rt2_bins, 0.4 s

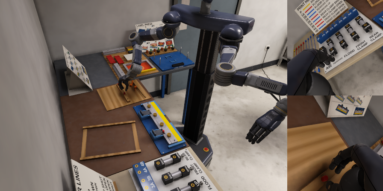R 388 -393 79, 0 0 -100, 11 -99 0, 23, tips 15 28 124, 24 66 125, 6 66 125, -10 41 66, -21 39 60. L 401 559 274, 0 0 -100, -92 38 0, 96, tips 15 12 123, 21 -106 124, 4 -106 125, -13 -107 122, -28 -104 102. Base. Camera 1257 632 1014, -58 -55 -60, -68 73 -1

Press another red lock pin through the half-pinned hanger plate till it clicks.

0 128 128 126 129 128 126 196 128 128 128 128 128 128 128 128 128 128 128 128 128 128 128 128 128 128 128 128 128 0 128 128 128 128 128 128 128 128 128 128 128 128 128 128 128 128 128 128
